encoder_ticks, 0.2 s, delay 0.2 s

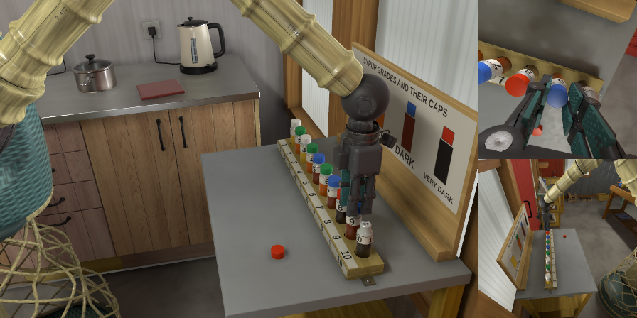R joints 137 20 -33 88 14 -47 -23, 685 -682 979, -1 1 -100, -39 -92 0, 26. Torso joints 636. Base. Camera 126 -1179 1497, 44 76 -49, 84 -53 -7
3603,2273,1668,3051,2203,1512,1781,26,636,0,0,2048

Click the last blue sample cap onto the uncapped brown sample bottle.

3600,2276,1670,3052,2203,1517,1780,39,636,0,0,2048
